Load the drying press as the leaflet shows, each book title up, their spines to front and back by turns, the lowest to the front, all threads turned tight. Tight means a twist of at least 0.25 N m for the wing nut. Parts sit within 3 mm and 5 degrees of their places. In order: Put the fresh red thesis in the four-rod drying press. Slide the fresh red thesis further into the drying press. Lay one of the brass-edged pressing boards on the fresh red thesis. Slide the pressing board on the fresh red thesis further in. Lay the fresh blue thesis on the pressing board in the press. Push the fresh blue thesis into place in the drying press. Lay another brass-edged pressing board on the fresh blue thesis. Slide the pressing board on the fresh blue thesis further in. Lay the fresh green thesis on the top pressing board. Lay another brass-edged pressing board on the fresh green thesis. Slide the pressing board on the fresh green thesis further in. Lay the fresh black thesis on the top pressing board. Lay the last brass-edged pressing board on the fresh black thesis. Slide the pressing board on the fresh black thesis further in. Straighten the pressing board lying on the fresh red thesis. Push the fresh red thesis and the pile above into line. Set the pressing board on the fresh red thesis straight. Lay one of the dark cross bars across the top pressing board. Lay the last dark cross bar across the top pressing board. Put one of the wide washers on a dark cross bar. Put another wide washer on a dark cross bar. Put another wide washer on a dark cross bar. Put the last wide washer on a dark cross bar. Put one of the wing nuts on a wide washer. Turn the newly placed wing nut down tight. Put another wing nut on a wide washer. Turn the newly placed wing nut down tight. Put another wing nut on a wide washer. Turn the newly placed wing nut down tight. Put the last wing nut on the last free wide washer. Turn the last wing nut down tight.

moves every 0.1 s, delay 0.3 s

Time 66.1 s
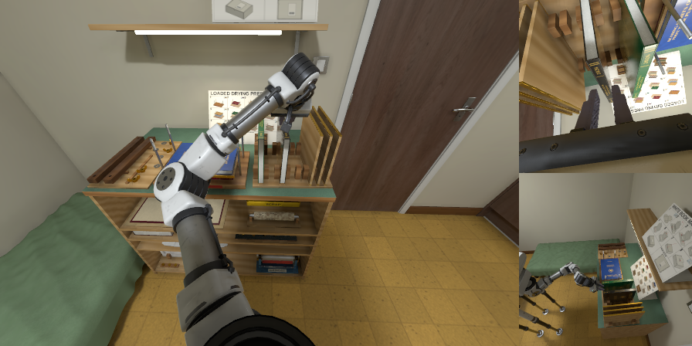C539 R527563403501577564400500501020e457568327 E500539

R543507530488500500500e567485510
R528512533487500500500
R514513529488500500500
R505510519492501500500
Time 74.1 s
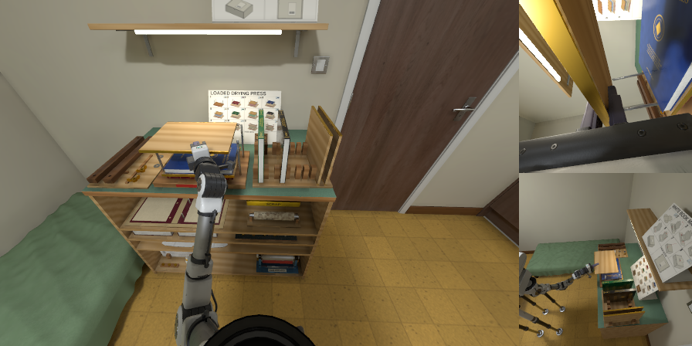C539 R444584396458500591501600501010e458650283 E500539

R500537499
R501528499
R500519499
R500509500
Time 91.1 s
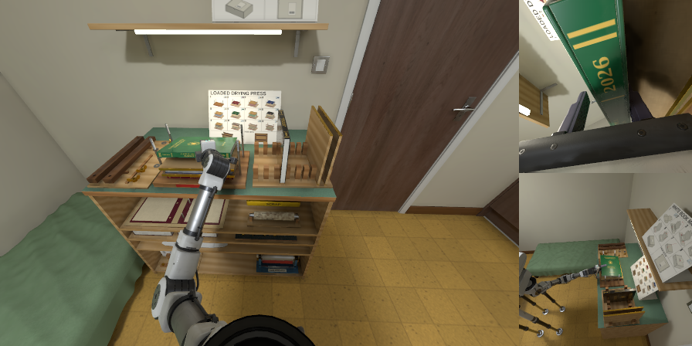C539 R443597414457529586499595468051e446634293 E500539

R499505482491500500500
R499504479
R500503479
R500502479
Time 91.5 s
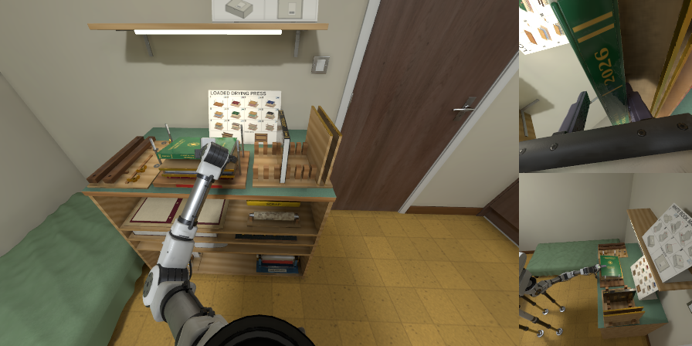C539 R443601410458548577499585447051e442626297 E500539

R499501478499500501500e496507486
R499500477498503503500e494506484
R498500479497507506507e492505481
R497503485494514511500e488503478
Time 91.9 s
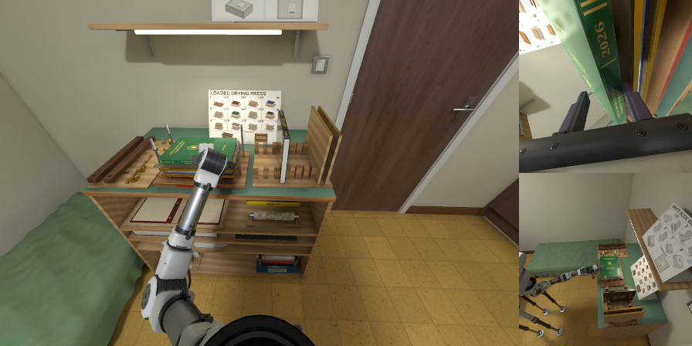C539 R442602402458549576499584446051e441630292 E500539

R496504491492520517514e484498476
R495505495490525521500e481493475
R495505496490527522519e480489474
R495506495490527522500e479486475
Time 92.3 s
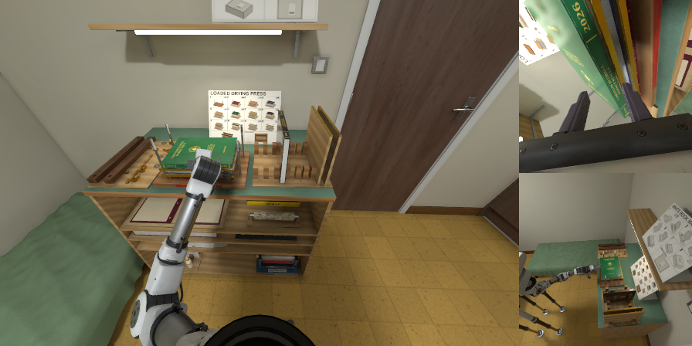C539 R442602394463548579482580443050e438632285 E500539

R495507495489528523500e479482477
R495506499489528523500e480478483
R495505502489528523500e481473488
R496506504490528523500e482471493
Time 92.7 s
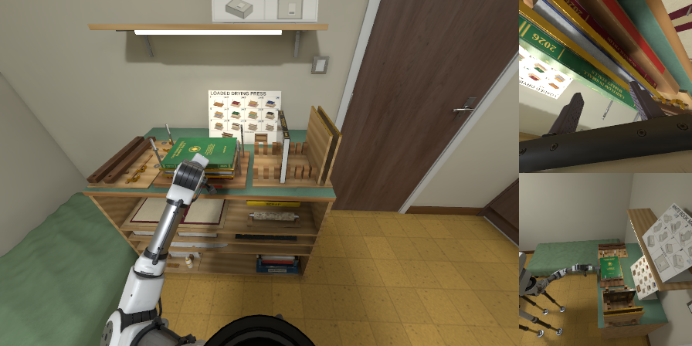C539 R440604392478550584439560448070e430628275 E500539

R495506504490527523500e484469496
R495506504490525521500
R495504504491523519500
R496504503493518515500
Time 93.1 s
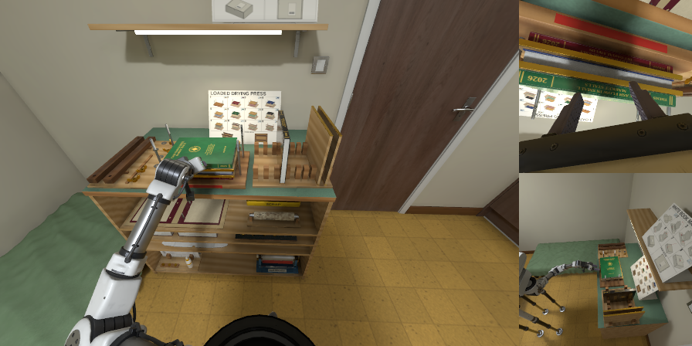C539 R438607393493558581408528472070e422618269 E500539

R498503502495513510500
R499501501497507505500
R500500500
hold
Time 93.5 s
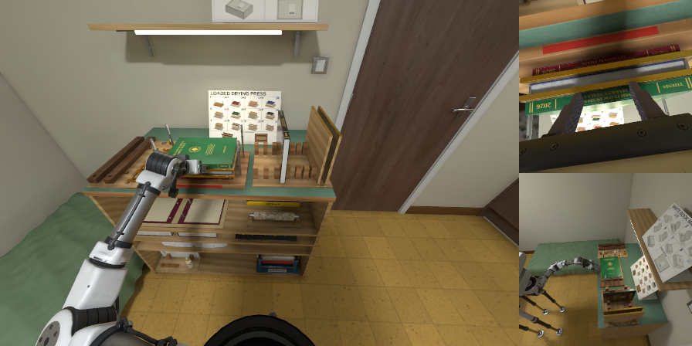C539 R436609395501566575400503499070e418608270 E500539

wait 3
R500501500
R500502500
hold
hold
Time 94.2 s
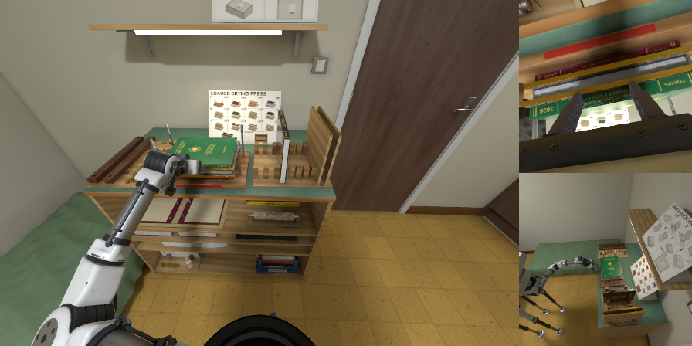C539 R436609395502567574400500503070e418606270 E500539

hold
R501500504500499500500
R502500507500498500500
R502500508
R501500507
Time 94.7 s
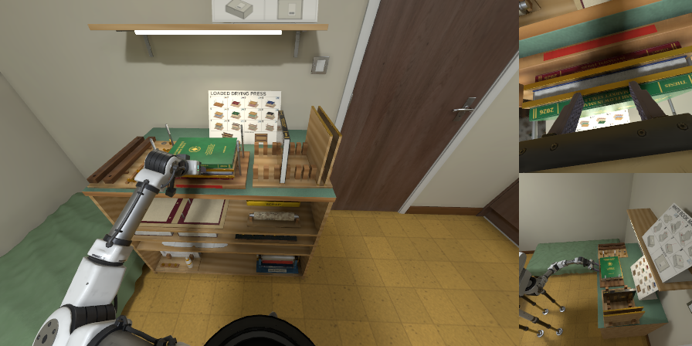C539 R436610395502567574400500503070e418607270 E500539

R500499505
R500499504
R500500504
R500500504
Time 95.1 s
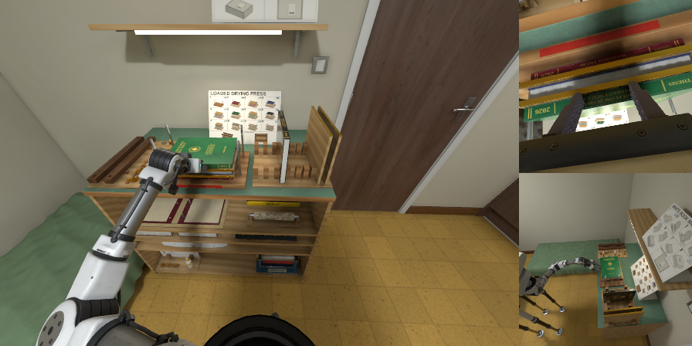C539 R437610398501567574400500501070e418606273 E500539

R500501504
R500499501
R501491494e496494495
R503480486501501500493e494490491
